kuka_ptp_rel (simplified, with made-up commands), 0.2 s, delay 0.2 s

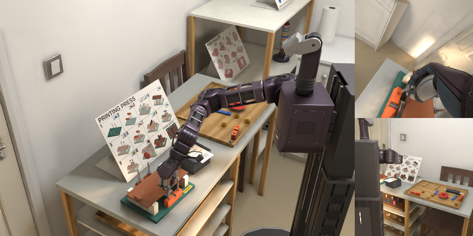R joints 73 11 -87 88 50 -58 37, 520 131 109, 3 -1 -100, 70 71 2, 9, tips 12 27 104, 20 50 105, 5 49 105, -8 36 47, -18 35 43. Torso joints 635. Base. Camera 435 1246 1153, 4 -83 -55, -100 -5 0

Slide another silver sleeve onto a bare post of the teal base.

PTP_REL {A1 -0.20, A2 -0.18, A3 -1.90, A4 -0.97, A5 -0.52, A6 2.00, A7 0.77}
GRIP(0.0)
